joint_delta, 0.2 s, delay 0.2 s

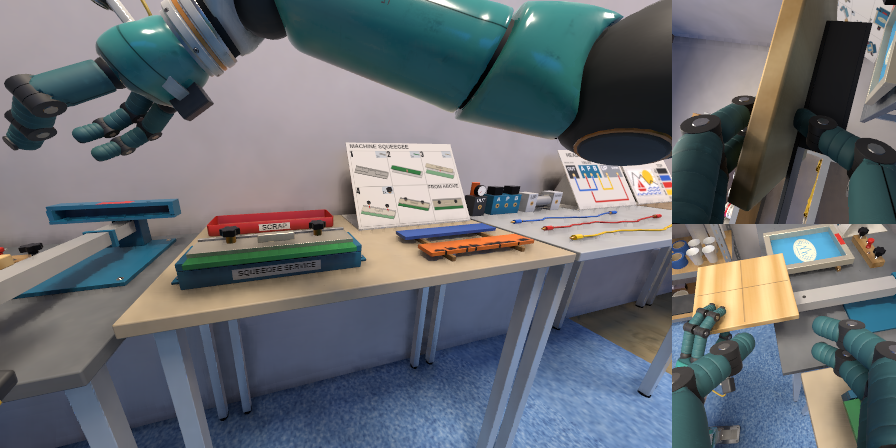R joints 86 17 -47 82 -90 59 -111, 446 239 1087, -5 83 -55, 100 6 -1, 45, tips 0 -32 145, 12 30 146, -12 30 146. L joints -1 16 -27 114 73 97 -99, 308 370 952, 31 86 41, 15 38 -91, 8, tips 0 15 144, 12 -10 146, -12 -11 146. Torso joints 473. Base. Camera 201 -5 1070, 96 -5 -29, -5 -100 0

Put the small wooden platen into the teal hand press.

R500500500499500500499501t500501500i500501500m500501500 L508500504478500501515492t500479492i500527483m500528482 B500500500
